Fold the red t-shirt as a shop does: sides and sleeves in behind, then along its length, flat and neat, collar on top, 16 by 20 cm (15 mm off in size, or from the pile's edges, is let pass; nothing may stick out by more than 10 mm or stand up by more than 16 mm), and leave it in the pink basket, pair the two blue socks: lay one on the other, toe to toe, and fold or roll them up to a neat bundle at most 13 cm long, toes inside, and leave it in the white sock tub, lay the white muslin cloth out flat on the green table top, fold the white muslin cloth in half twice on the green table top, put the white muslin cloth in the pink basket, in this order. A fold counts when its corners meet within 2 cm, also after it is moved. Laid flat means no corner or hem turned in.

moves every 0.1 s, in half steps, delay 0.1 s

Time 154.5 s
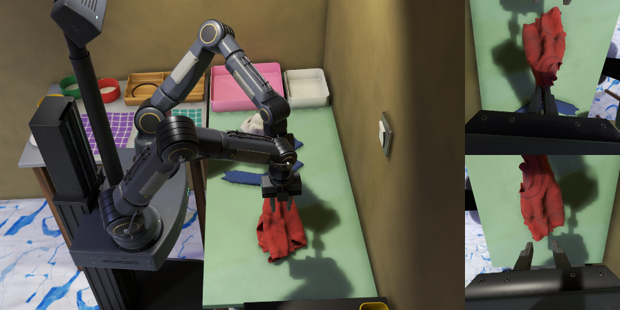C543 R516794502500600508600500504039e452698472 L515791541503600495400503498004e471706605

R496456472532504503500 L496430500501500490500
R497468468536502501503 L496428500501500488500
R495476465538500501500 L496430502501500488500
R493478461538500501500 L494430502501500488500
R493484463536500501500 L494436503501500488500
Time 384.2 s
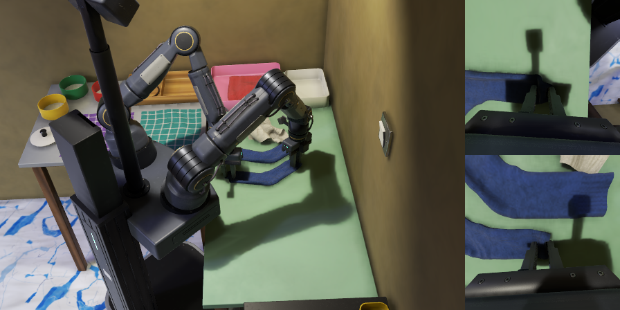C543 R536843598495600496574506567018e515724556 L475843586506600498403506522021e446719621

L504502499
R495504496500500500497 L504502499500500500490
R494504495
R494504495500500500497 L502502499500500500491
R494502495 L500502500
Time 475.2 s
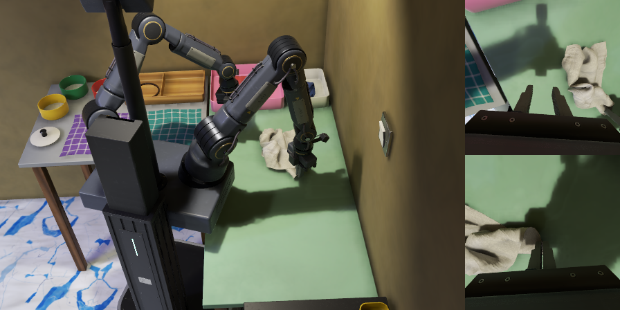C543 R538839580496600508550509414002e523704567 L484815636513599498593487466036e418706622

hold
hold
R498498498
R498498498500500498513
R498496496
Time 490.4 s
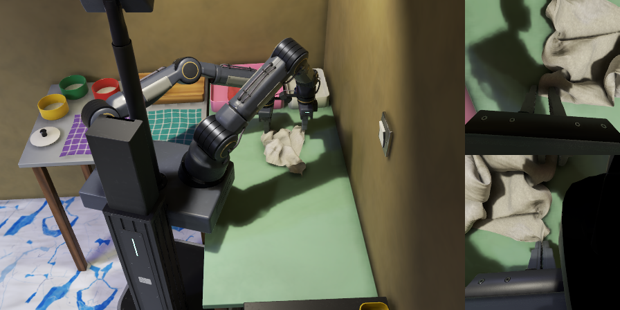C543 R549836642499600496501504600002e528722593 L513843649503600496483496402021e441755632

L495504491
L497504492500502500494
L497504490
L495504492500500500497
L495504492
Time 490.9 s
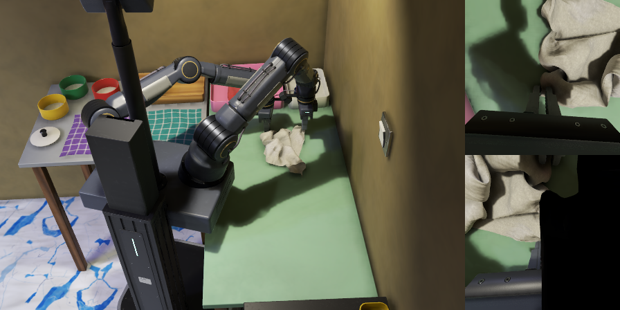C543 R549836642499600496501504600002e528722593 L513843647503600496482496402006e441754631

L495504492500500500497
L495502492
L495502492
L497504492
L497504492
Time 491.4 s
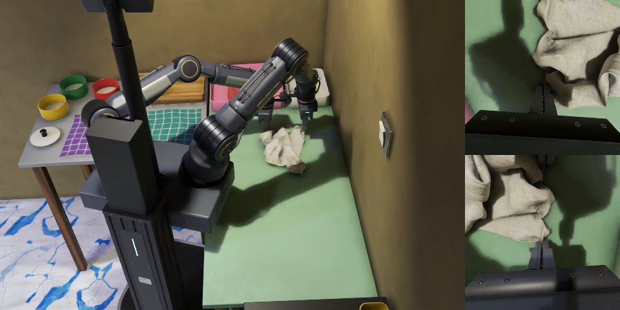C543 R549836642499600496501504600002e528722593 L513843646503600496482497402002e441753631

hold
hold
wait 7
R498490498504500500500 L491492495
R498482496506502499500 L485476494504498500500
R497470494508504499500 L479456494508496497500
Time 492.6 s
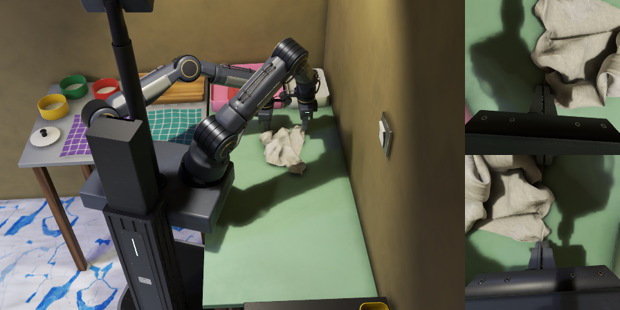C543 R549835642499600498501502600002e528720591 L512842646503600496482497402002e440750631

R495464492510504501500 L473442495510496497500
R495456491510504501500 L467436496510496497500
R493450491510504501500 L465432492510496499500
R491446491512504501500 L461434490510498499500
R491444489512504499500 L459434491510500499500
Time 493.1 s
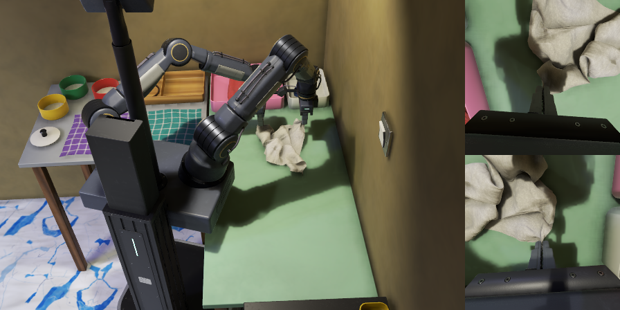C543 R548825640499600506504494600002e526712582 L505827644505600505486505401002e433729630

R489442487510504499500 L457434491510500499500
R487440487510504499500 L455436493510500499500
R486438485510504501500 L455436493512500499500
R484436486510504501500 L455434493512500499500
R485436488512504499500 L459434495510500499500
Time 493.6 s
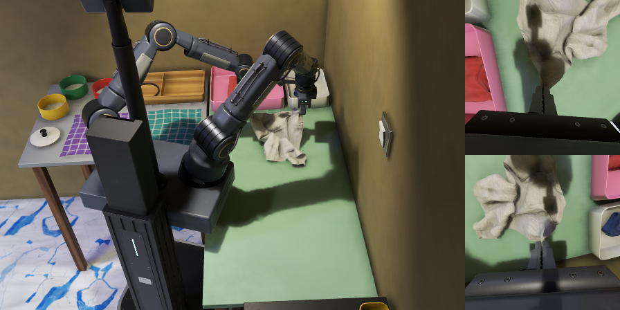C543 R546810637500599516508484598002e519701571 L494811642506599514486515402002e422711625

R483436490512506499500 L462436498510500499500
R481432492514506498500 L464432500514500500500
R479428494516504498500 L464428500516500500500
R479428496516504496500 L468426502518502500500
R478426498516504496500 L468424506518502500500
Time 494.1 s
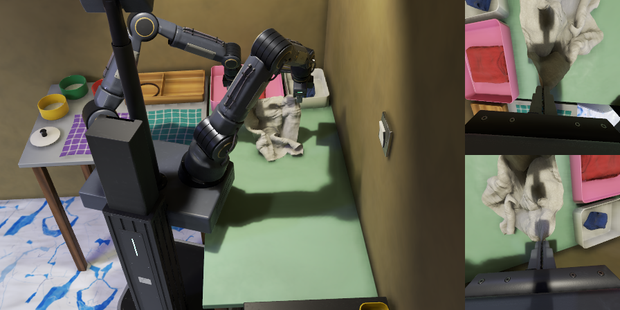C543 R542793635502596528512472595002e509693558 L485793642507596526486527405002e411699617

R476424501516504496500 L469426508516502500500
R474424499518504496500 L469426510516500500500
R472430501518504498500 L467432510518500500500
R470434501516504498500 L465434510518502498500
R466442502514506496500 L461442512516504498500
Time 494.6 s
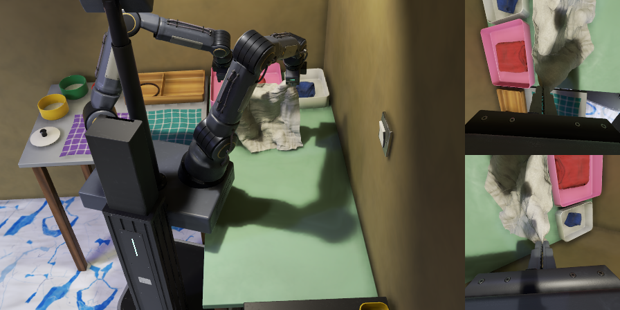C543 R536774635507591542514458589002e497688547 L477775645508591540485541410002e399691610

R462448502514506496500 L457448515516504498500
R456452503514506496500 L454454517514504498500
R452454505514506498500 L448454520512506499500
R445456508514506496500 L444458524512506497500
R439460513512506497500 L441460527512508497500
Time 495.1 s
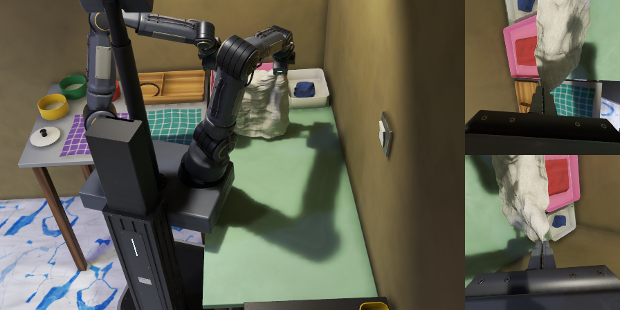C543 R525762636512585552518447583002e487686537 L466762649512585551482552417002e384686607

R435464513512508497500 L437464529512508497500
R433466514512508499500 L433466532512506497500
R431468514512506499500 L433470534512506499500
R435474515510506499500 L437476531512506499500
R445482512508504497500 L449482526510504499500
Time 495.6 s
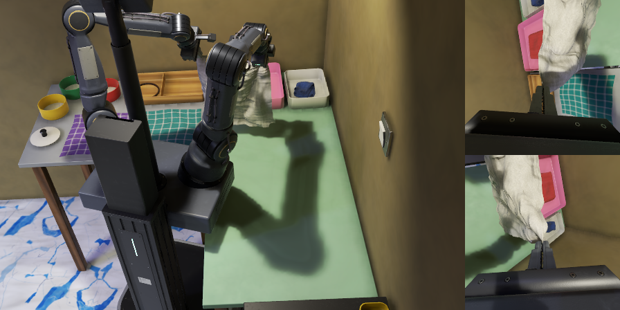C543 R509753640517579559521438576002e481686532 L450754657517579558478561424002e366684603

R459488509506504497500 L462488518506502497500
R478494504504502500500 L479494508504502500500
R490498501
hold
hold
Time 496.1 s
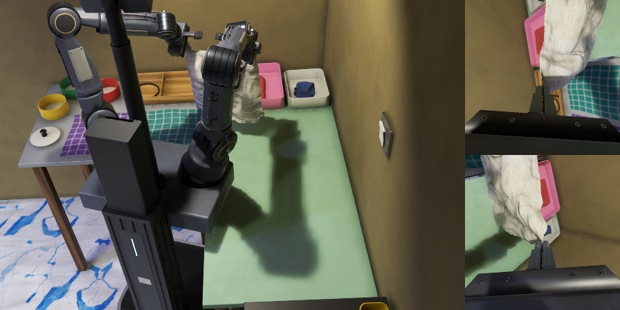C543 R502751642519576562523435573002e479686531 L443752661519577561477564427002e361685601

L500498498
hold
L500498498
hold
L500498498
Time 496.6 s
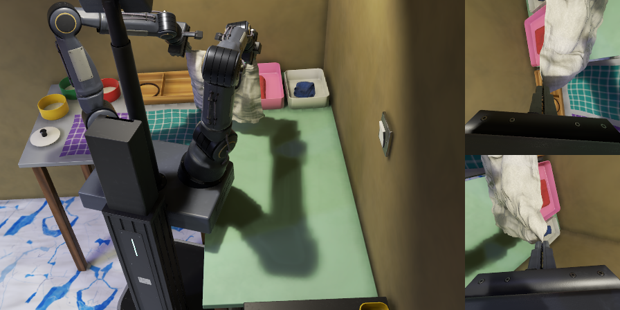C543 R502751642519576562523435573002e479686531 L443752661519577561477564427002e361685601

hold
hold
hold
hold
hold
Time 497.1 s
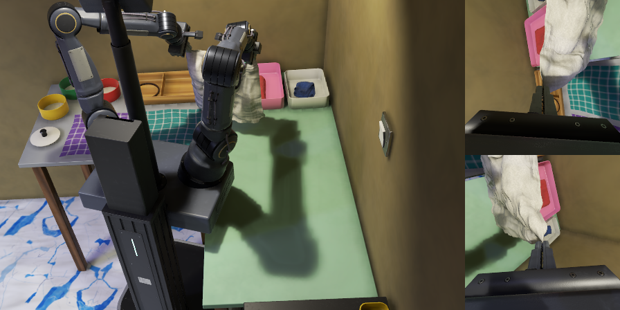C543 R502751642519576562523436573002e479686531 L443752661519577561477564427002e361685601

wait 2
B500500499
B497502490
B492505475
B486509457
B482513444
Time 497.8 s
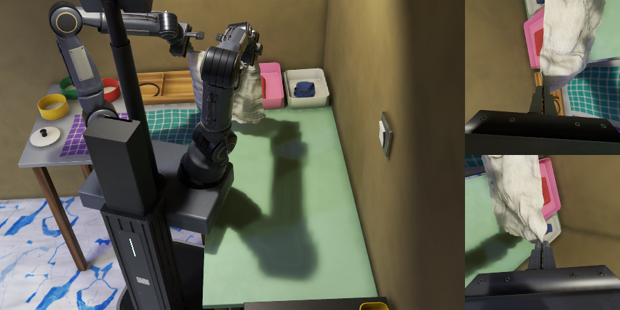C543 R504751637522577560526436572002e475686524 L447752658522577560474564428002e361685602

B479515435
B478516428
B478516427
B479515432
B481513441
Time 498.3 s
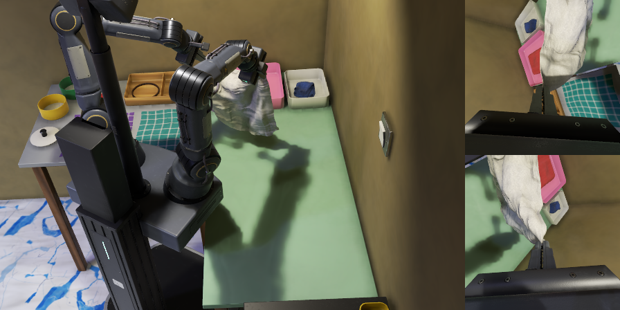C543 R510751606536576554542435564002e454686504 L459752640536577553457564436002e363685607

B485510453
B491507469
B496503485
B499501492
L503500501 B500500486
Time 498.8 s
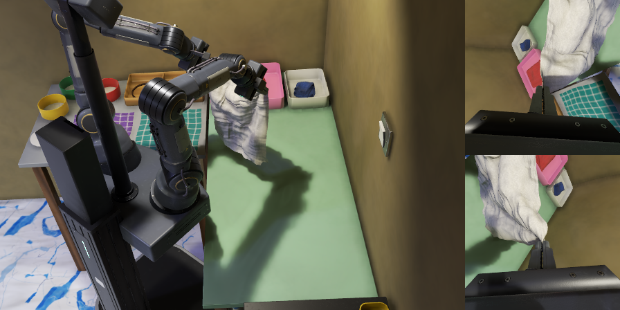C543 R509751590542576549550435558002e445686497 L463752630542577549450564442002e364685609

B499500474
B499500463
B498501453
B498502443
B498502436
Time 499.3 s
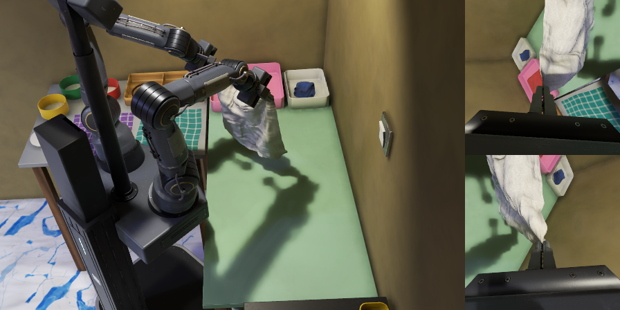C543 R514751575548576543556436551002e437686490 L473752621547577543443564449002e373685612

B498501428
B497501423
B497501420
B497502417
B497502418
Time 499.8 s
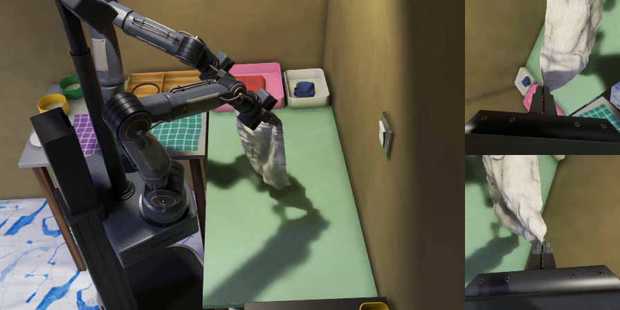C543 R516751542558576529568435534002e419686481 L490752597557577529431564466002e391685615

B497502418
B497502419
B497501423
B497501430
B498501435
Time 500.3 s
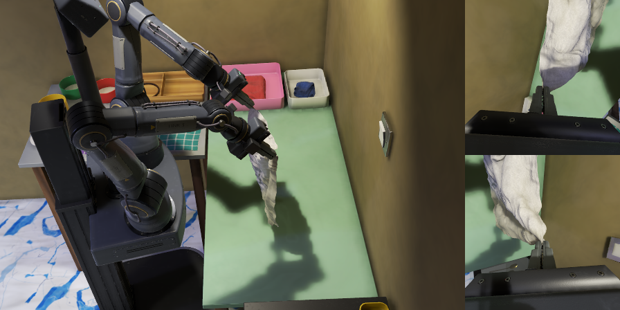C543 R509751508564576512575435514002e398686476 L499752569563577512424564486002e409685613

B498501444
B499501453
B499501463
B499501474
B499500485
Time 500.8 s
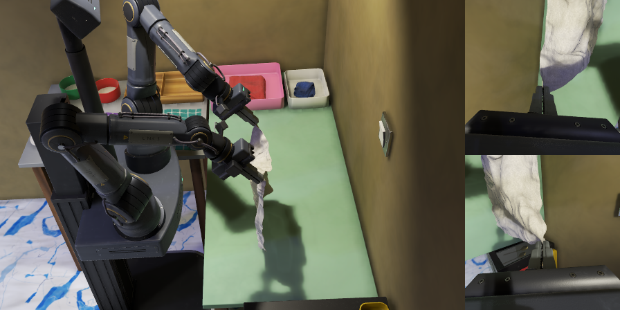C543 R500751489565576500576435501002e387686477 L501752550564577500423564500002e419685610

hold
hold
hold
hold
hold
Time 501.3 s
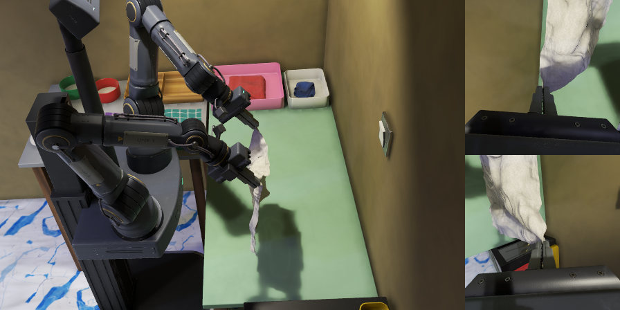C543 R499751487565576499576435499002e386686477 L501752548564577499423564501002e420685610

hold
hold
hold
hold
hold
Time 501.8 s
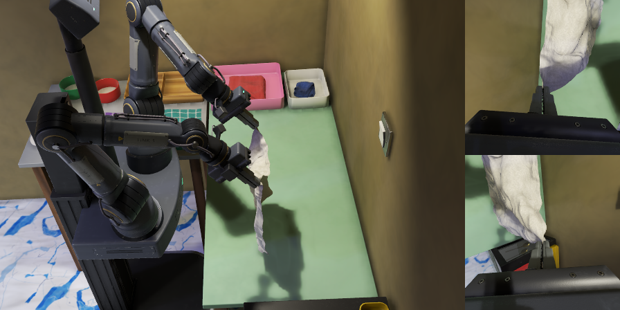C543 R499751487565576499576435499002e386686477 L501752548564577499423564501002e420685610

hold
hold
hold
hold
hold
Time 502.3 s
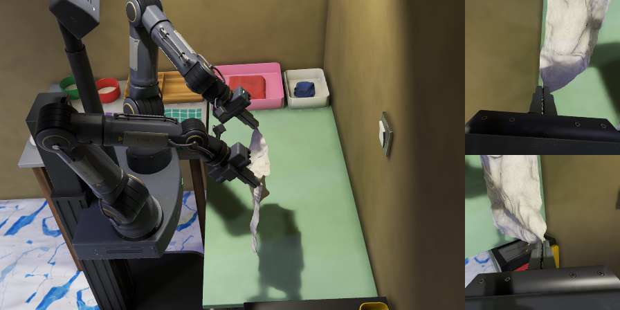C543 R499751487565576499576435499002e386686477 L501752548564577499423564501002e420685610

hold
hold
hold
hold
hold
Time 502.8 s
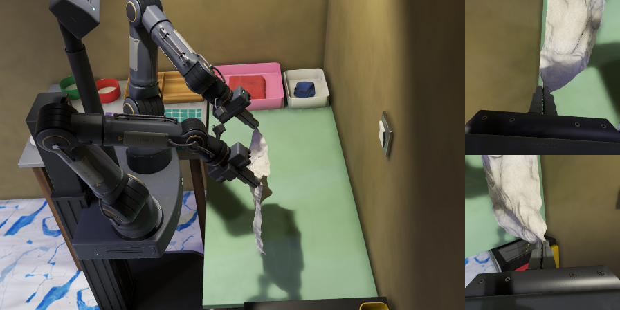C543 R499751487565576499576435499002e386686477 L501752548564577499423564501002e420685610

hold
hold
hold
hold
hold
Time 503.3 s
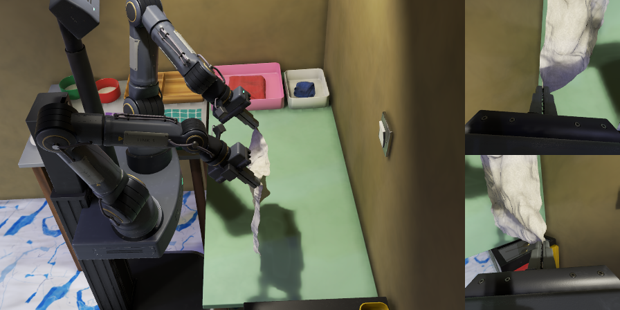C543 R499751487565576499576435499002e386686477 L501752548564577499423564501002e420685610

R505500505 L505500507
R514500511 L514500513
R526500515 L525500521
R533500520 L532500524
R538502523 L537502529
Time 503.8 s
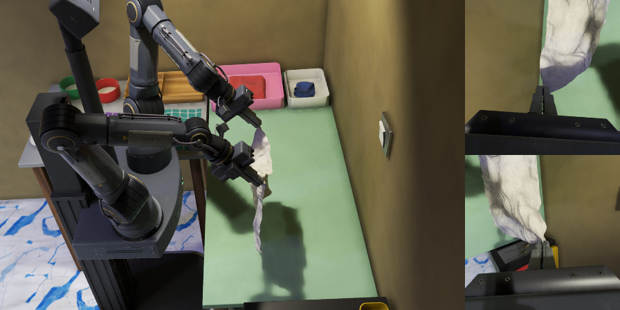C543 R503751489564576499576436499002e392686474 L504752551564577499423564501002e421685611

R540502526500500502500 L539502531500500502500
R542502524 L541502532
R542502524 L541502532
R542502526 L539502531
R540502526 L539500531
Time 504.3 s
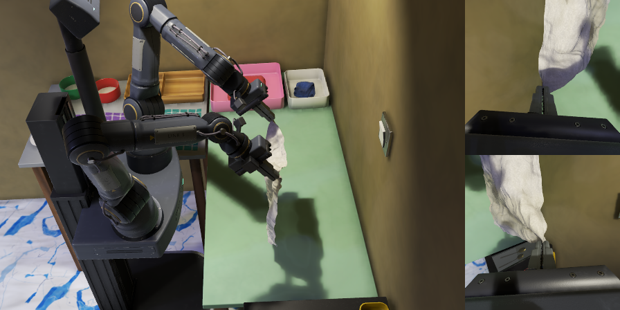C543 R514753495563577499577437499002e410689462 L515753559563577499423563501002e424685611

R540502526500500500500 L539502531
R540502524 L539502531500500500500
R540502524 L539502531
R540502526500500500500 L541500532500500502500
R542502526 L541502534
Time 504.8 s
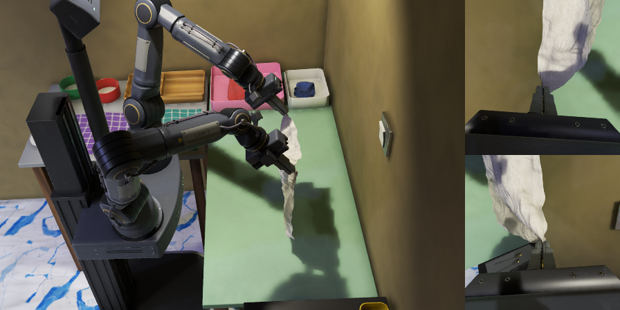C543 R525753501563578499578437499002e427694457 L526754567563578499422563501002e428686610

R542502524500500502500 L541502532
R540502524 L539502531
R540502526 L539500531
R538502523502500500500 L537500531502500500500
R535502521e550524507 L534500526
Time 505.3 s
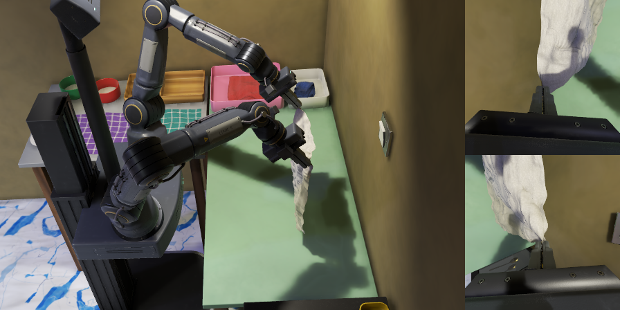C543 R537754508562578499578438499002e442699458 L537754575562578499422562501002e434688610

R527500517 L527500521500500500500
R520500514 L520500516
R509498508 L508498510
hold
hold
